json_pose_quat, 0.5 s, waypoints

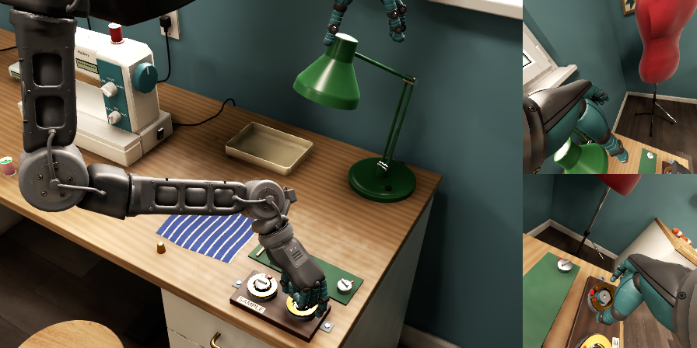R 402 -131 48, -1 -1 -100, 97 -22 0, 45, tips 15 6 125, 15 88 125, 6 43 74, -10 40 65. L 393 49 514, 18 -21 -96, -76 -65 0, 96, tips 15 12 123, 21 -106 124, 4 -106 125, -13 -107 122. Base. Camera 716 -788 917, -42 67 -62, 85 53 0
{"right": {"position": [0.402, -0.131, 0.048], "rotation": [0.003, 0.782, 0.623, -0.006], "gripper": 0.045, "thumb": [0.015, 0.006, 0.125], "index": [0.015, 0.088, 0.125], "middle": [0.006, 0.043, 0.074], "ring": [-0.010, 0.040, 0.065]}, "left": {"position": [0.393, 0.049, 0.514], "rotation": [0.059, 0.899, -0.415, 0.126], "gripper": 0.096, "thumb": [0.015, 0.012, 0.123], "index": [0.021, -0.106, 0.124], "middle": [0.004, -0.106, 0.125], "ring": [-0.013, -0.107, 0.122]}, "base": [0.000, 0.000, 0.000]}

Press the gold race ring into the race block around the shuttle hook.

{"right": {"position": [0.400, -0.132, 0.055], "rotation": [0.006, 0.782, 0.623, -0.002], "gripper": 0.041, "thumb": [0.015, 0.010, 0.125], "index": [0.015, 0.082, 0.125], "middle": [0.006, 0.043, 0.073], "ring": [-0.010, 0.041, 0.065]}, "base": [-0.001, 0.000, 0.000]}
